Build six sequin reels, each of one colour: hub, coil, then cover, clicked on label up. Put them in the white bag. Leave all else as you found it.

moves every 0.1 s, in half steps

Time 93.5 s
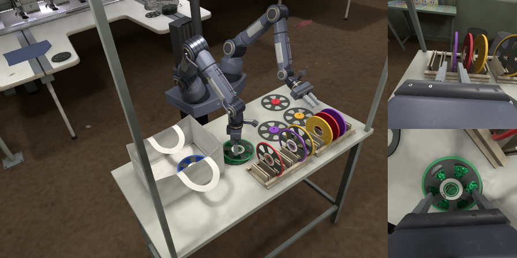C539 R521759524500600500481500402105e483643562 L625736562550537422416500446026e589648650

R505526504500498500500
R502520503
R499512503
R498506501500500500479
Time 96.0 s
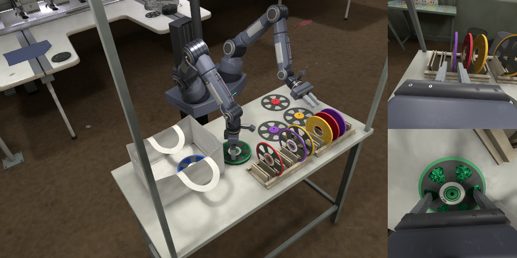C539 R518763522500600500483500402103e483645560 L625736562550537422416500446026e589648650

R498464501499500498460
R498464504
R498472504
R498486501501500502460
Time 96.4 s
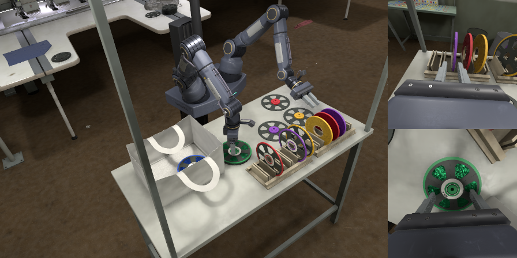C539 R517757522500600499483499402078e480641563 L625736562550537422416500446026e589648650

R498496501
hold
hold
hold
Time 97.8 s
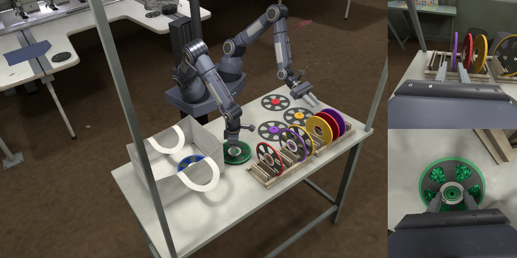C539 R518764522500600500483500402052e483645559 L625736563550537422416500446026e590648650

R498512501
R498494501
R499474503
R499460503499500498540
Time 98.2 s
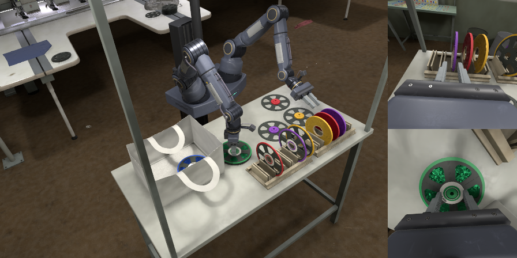C539 R518763522500600500483500401052e482644560 L626736562550538422416500446026e590648650

R498466504500500500540
R498480501500500500540
R500492500500500500540
R498496501500500500540
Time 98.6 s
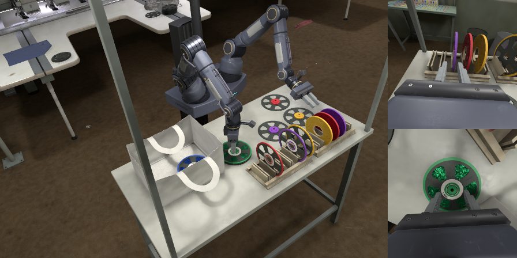C539 R518758522500600500483500402063e481642562 L625736562550537422416500446026e589648650

R499498503500500500540
R499498503500500500532
hold
hold
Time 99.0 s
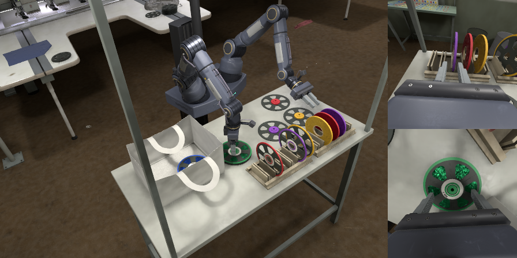C539 R518757522500600500483500402092e481642562 L625736562550537422416500446026e589648650

hold
hold
hold
R498510501 L502502489
R500522500 L506508477
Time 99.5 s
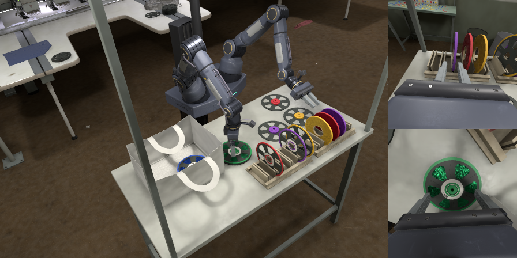C539 R518758522500600500483500402110e481642562 L626736562550537422416500446026e589648650

R500530500 L511516463
R501528502 L517520457
R499522503 L518518462
R499514503500498500476 L514514474500500500481
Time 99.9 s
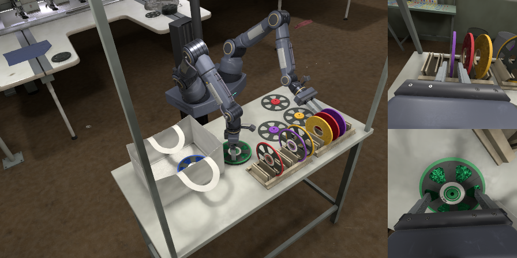C539 R518764522500600500483500401110e483645559 L629740553550537422416500446026e591654643

R498506501 L507504488
L502498496
hold
hold
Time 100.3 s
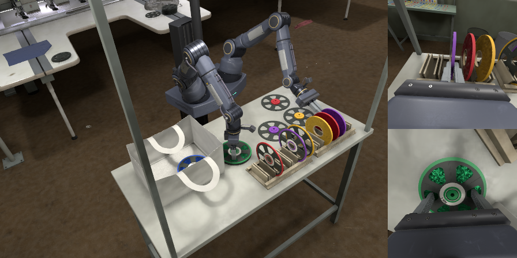C539 R518765522500600500484500401092e483646559 L630741551550537422416500446006e591655642

hold
L499498503
L498492504500500500497
R498500501500500500505 L496482505
R498492501 L492464513
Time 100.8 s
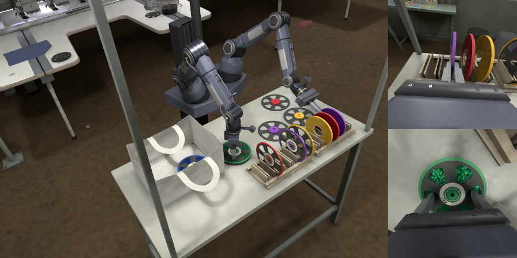C539 R518765522500600500484500401091e483646559 L630739552550538422416500446006e590654643

R498480501 L484450526
R499466503 L471440546501500497500
R499454503499498498500 L459440564502500496500
R499432503499492498500 L448452581509500492500
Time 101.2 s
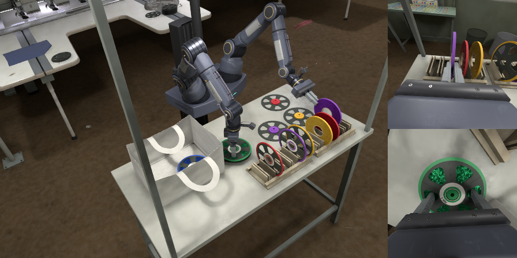C539 R518759522500600500484500401091e481643561 L624728560550538422416502446006e585643652

R499410503500486500500 L445470590517502486500
R500390500500480500500 L440486596524502479500
R498386501500476500500 L440498589528502477500
R498384501500474500500 L440508565529502475500
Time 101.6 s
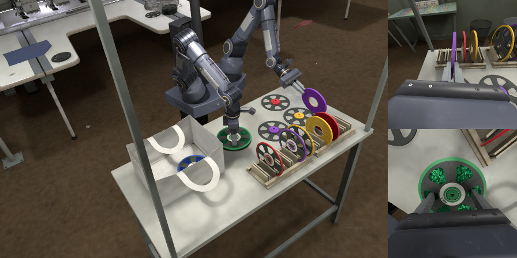C539 R518739522501600500497500400091e472635569 L612725579554543428416520449006e574632660

R498382501498474501500 L443516536530502473500
R496386498500474500500 L442522508531502472500
R489394495500474500500 L441526487533502473500
R468420485500474500500 L441526477533500473500
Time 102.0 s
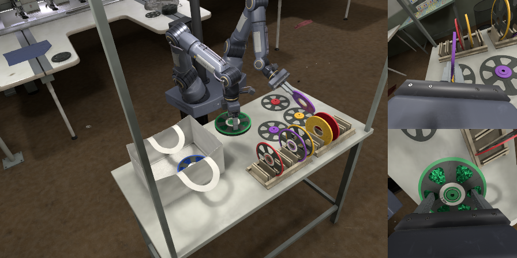C539 R517716522500600500516500401091e465631575 L601729582562547437422546458006e562631652

R445444472500474500500 L440528473531502472500
R420472460500474500500 L440526473530502473500e427524428
R407488452500474500500 L443526473529502475500
R398496448498474501500 L442526474531502474500
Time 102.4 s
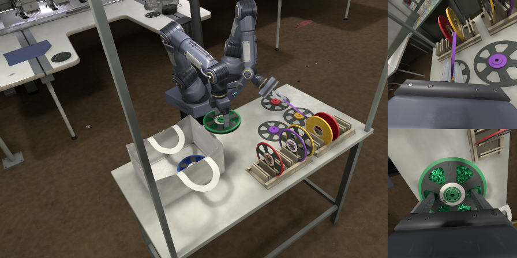C539 R505708515501600500532500405091e458630576 L590734577569547446431566470006e546635637

R395498448498474501500 L442526474531502474500
R398498448498474501500 L443524473531502474500
R402500451500474500500 L443524473530502473500
R415508456500476500500 L442526474530502473500
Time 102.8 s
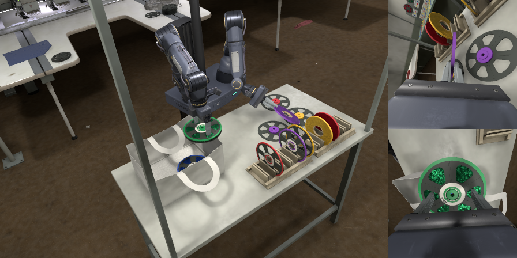C539 R481708503501600500551500414091e454631574 L576740570579544456447584490006e530643626

R432518467498478501500 L444526475531502474500
R458520480498484501500 L447522475529502475500
R481516493498490501500 L453518481524502479500
R496508501 L465514487517502486500
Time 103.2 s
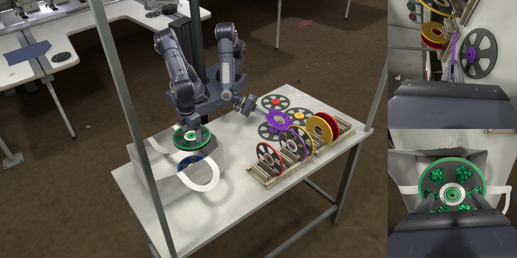C539 R471713497500600500561500421091e452633571 L565746565585538464463592509006e519653619

L480506492510502491500
L491502497
L498500501
hold
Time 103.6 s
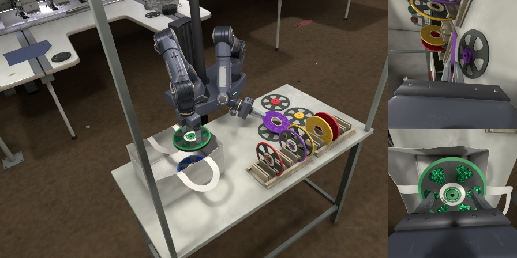C539 R470713497500600500562500421091e452633571 L562747563587536465467593514006e517655618

hold
hold
R499512503 L498504501
R499532503 L494512499
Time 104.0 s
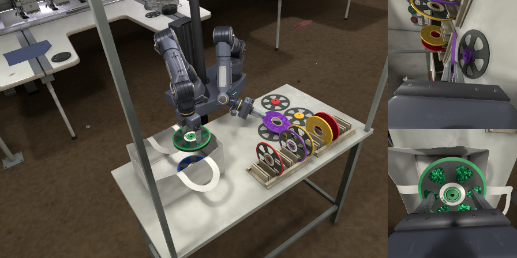C539 R471714497500600500562500421091e452634571 L562747563586536465467593513006e517656618

R499564503e514510481 L494520499
R501590502 L494524499
R502606503 L496520501
R501610504 L498512501500500500540
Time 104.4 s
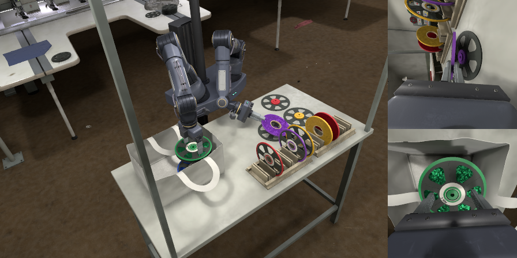C539 R471732497500600500562500421091e455637566 L561752562587536465467593513006e516660615

R499606506 L499506503500500500540
R501600504 L502504503500500500540
R499580503 L501502504500500500540
R501556502 L499498503500500500540
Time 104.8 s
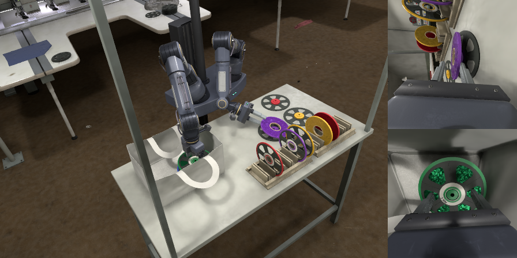C539 R471753498500600500562500421091e457644557 L561753562586536465466593514043e516660615

R499528503 L499498503500500500540
R499510503500500500512 L499498503499500498540
R499502503 L501498504499500498540
R501500502 L499498503500500500530
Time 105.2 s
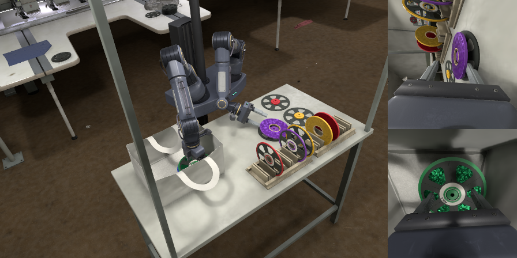C539 R470757497500600500562500421093e458646555 L561753562587536465467593514076e515661615

L501498502
hold
hold
L499498503
